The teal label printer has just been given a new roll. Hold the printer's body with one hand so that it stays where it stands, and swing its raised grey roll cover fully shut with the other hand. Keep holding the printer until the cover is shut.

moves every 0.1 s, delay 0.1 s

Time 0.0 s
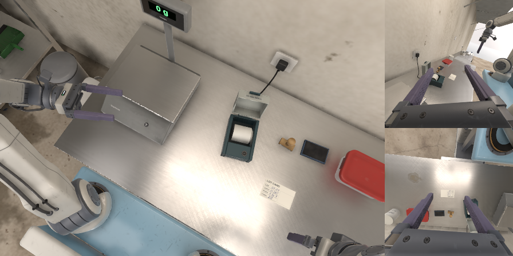C574 R574669225500600500413500549080e507588201 L457667314599507488492464407080e412600287

hold
R501502503500502501500 L503502501
R502504508500504503500 L507504501501500501500
R503509518500509505500 L515509502502500503500
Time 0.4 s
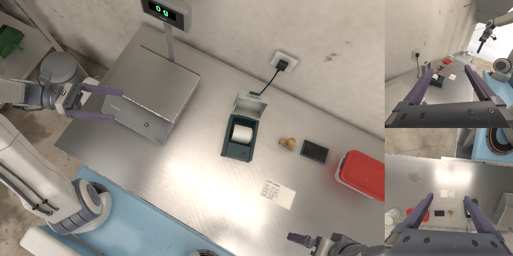C574 R574669225499600500413500550080e508587201 L457667314599507489492464407080e413600288

R505513527500513508494 L522515502503500504494
R506517534500517510500 L528519502503500505500
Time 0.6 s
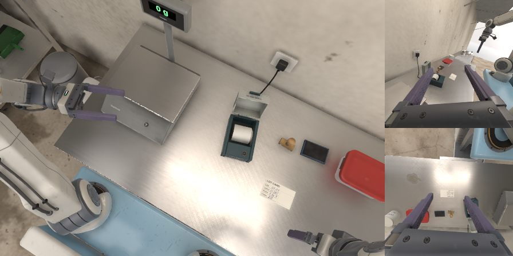C574 R575670228496600500416497554080e513587203 L460669314599509489492465407080e414600288

R507520539500520512491 L532522502503500506489
R507521541501521512500 L534524500504500506500
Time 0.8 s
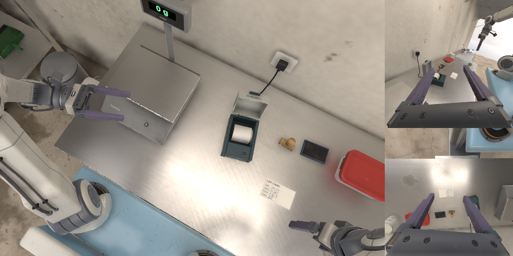C574 R576673234491600501422492562065e520588206 L465672314599512489493467406065e416600290

R508521542501521512491 L534525498504500506491
R508521542501521512500 L533525497504500506500
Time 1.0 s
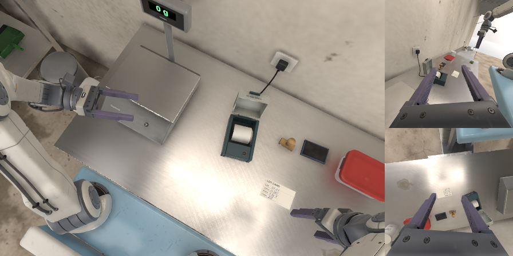C574 R577677241484599502431487571056e528589210 L470676314598515489494468405056e419601291

R508521543500521512491 L533525496504500507491
R507521543500521513500 L532525496504500507500
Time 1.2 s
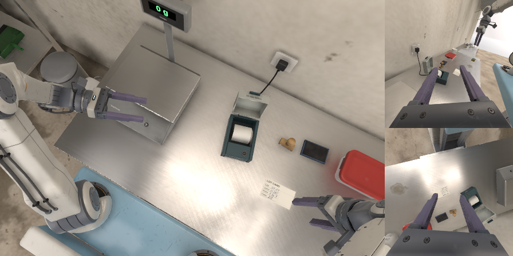C574 R579680248477597505441482579047e535591214 L476680314598519489495470405047e422601293

R507521543500521513491 L532526495504500506491
R507520543501521512500 L532526495504500506500
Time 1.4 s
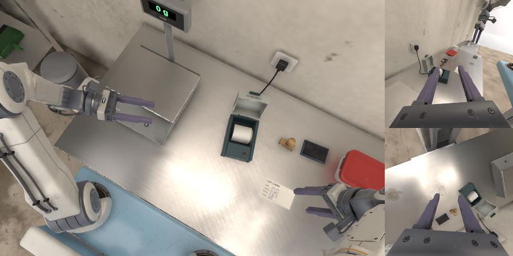C574 R580683255471595508452479585038e542593218 L481684313597523490496473404038e425601294

R508520543501522512491 L532526494504501506491
R508520543501522512500 L532526493504501506500
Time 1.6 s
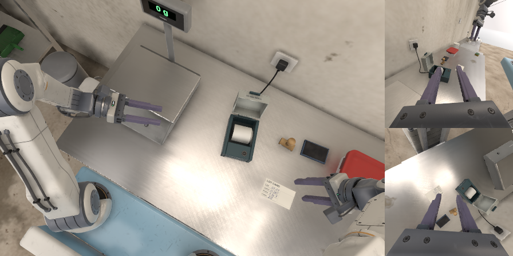C574 R581687262465593512465475590029e547597222 L487689312596526490497475403029e429603296

R508521543501522512491 L531527493504500506491
R508521544501521512500 L531527493504500506500
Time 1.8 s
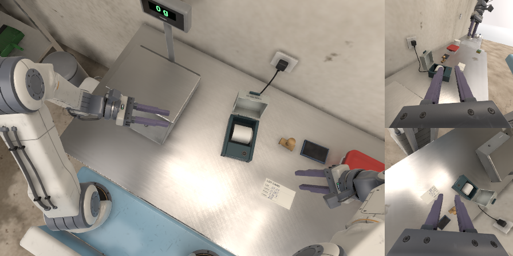C574 R583690269461590517478473594020e553600226 L492693311595529490497477403020e433604298

R508521544501521512491 L530527492505500507491
R508520544501521512500 L530527492505500507500
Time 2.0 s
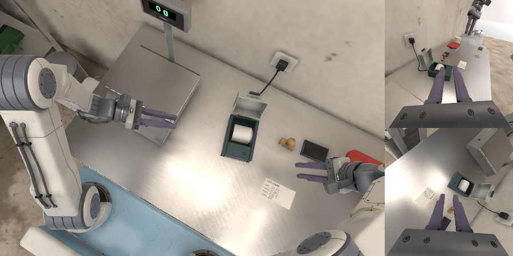C574 R584694276457588522492472596011e557605229 L497698310594533491498479402011e437605300

R507520544500521513495 L530527492504500507495
R507520544500521513500 L530527492504500506500
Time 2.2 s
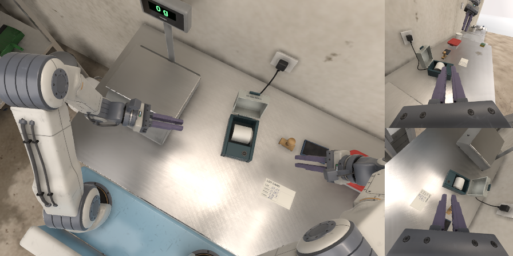C574 R586697283454584528505471596002e561609232 L502702308593537492498482402002e442607301

R507521544500522513495 L530528493504500506495
R508521544501522512500 L530528493504500506500
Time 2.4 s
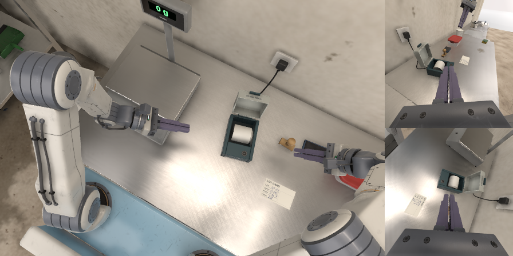C574 R587700291451581533519473594000e565614236 L507707307591540492499484401000e448609302

R508521543501522512500 L530528493504500506500
R507521544501521512500 L529528493504500506500
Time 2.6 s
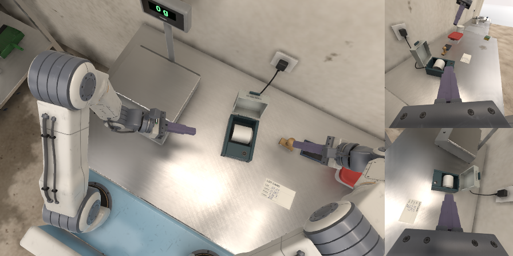C574 R588704298450577540532474591000e568618238 L512711306590543493499486401000e454611303

R507521544501521512500 L529528493504500506500
R506521544500521512500 L528529492504500506500
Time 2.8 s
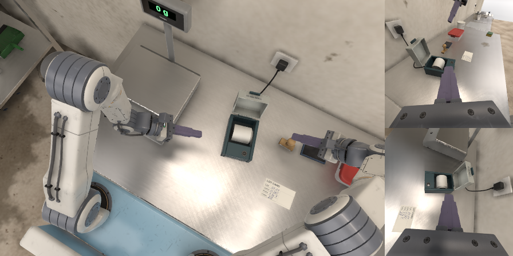C574 R589707305450573546545477586000e570623241 L517716304588546494499488401000e460614303

R506521544500522512500 L529529493504500506500
R506522544500522512500 L528529493504500506500
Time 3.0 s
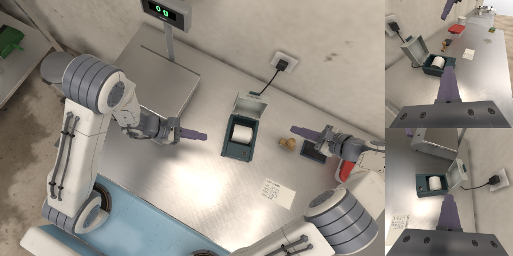C574 R591711312451570552556480580000e572628244 L522721303587549495500491400000e466617303

R505522544501522512500 L528530494504500506500
R504522543501522512500 L527530494504500506500
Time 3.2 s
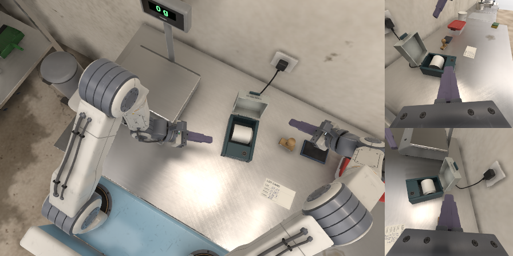C574 R592715320453567558567485573000e573632247 L526726302585553496500493400000e472619302

R503523543501521512500 L527531495504500507500
R501522540501520512500 L524529496504500506500
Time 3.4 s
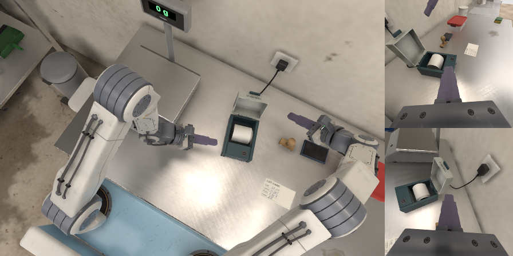C574 R592718327456563564576489564000e573637250 L531731301583555497500495400000e478623300

R499519534500517510500 L521526497504500505500
R498515526500514508500 L516521499503500504500
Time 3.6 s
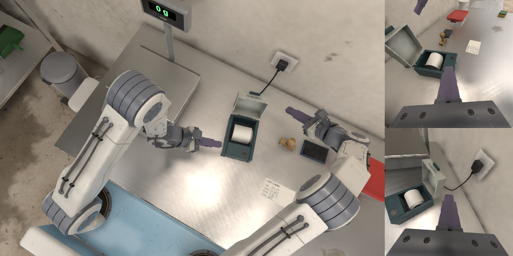C574 R593722333459560569583495555000e573641253 L535736300581558499500497400000e482626299

R497510518500510505500 L511515500502500503500
R498507511500506503500 L507509500
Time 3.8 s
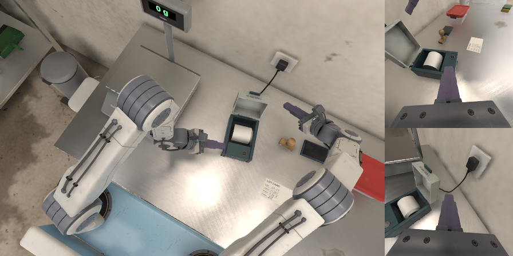C574 R592724338462558572588499548000e573643254 L538739300580560500500499400000e485628298

hold
hold
